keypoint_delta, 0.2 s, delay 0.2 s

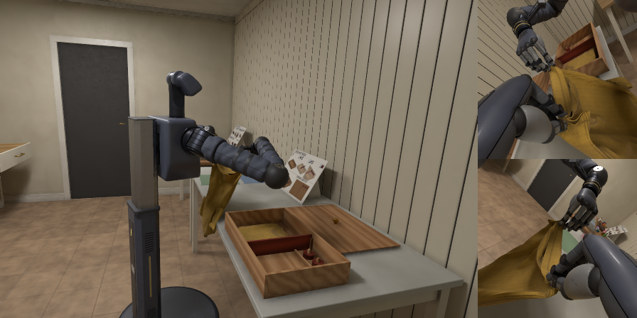R 15 353 1430, -17 95 26, -53 -31 79, 0, tips 12 43 124, 21 46 124, 1 51 127, -12 47 122, -28 49 109. L -100 354 1600, 17 95 -26, -53 31 79, 0, tips 14 -38 125, 21 -50 126, 3 -47 125, -12 -47 122, -28 -49 109. Base. Camera 605, 1 21 98, 100 -4 0

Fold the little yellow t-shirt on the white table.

R502503501503502498499499505t508535480i497482490m504486492r500500500l500501500 L502503501501500501501500501t507461479i498523489m502510494r500500500l500499500 B500500500
